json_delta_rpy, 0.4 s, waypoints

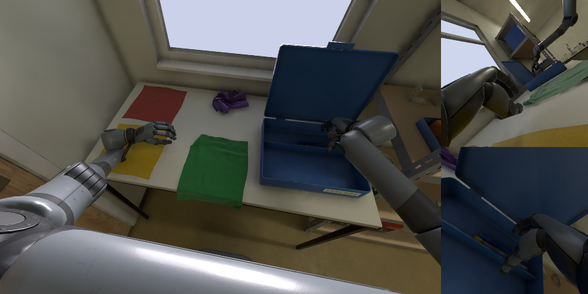R 619 -322 894, 6 0 -100, 100 1 6, 78, tips 17 -1 124, 28 91 125, 6 96 125, -13 40 67. L 538 294 854, 27 -75 -60, -21 56 -80, 22, tips 17 -28 124, 25 -66 125, 6 -66 125, -14 -66 121. Base. Head 10 56. Camera 120 12 1479, 55 10 -83, 17 -99 0

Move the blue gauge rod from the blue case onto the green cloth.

{"right": {"position": {"x": 4.1, "y": -0.2, "z": -4.1}, "rotation": {"roll": -0.1, "pitch": 0.4, "yaw": 0.5}, "grip": 0.57, "thumb": {"thumb_x": 0.2, "thumb_y": 9.3, "thumb_z": -0.2}, "index": {"index_x": -1.5, "index_y": -16.8, "index_z": 0.0}, "middle": {"middle_x": 0.0, "middle_y": -19.6, "middle_z": 0.0}, "ring": {"ring_x": -0.1, "ring_y": -0.1, "ring_z": 0.0}}, "left": {"position": {"x": 0.0, "y": -0.1, "z": 0.0}, "thumb": {"thumb_x": 0.1, "thumb_y": 0.2, "thumb_z": 0.3}, "index": {"index_x": -0.4, "index_y": -0.4, "index_z": 0.5}, "middle": {"middle_x": 0.0, "middle_y": -0.1, "middle_z": 0.1}, "ring": {"ring_x": -0.3, "ring_y": 0.0, "ring_z": 0.0}}}
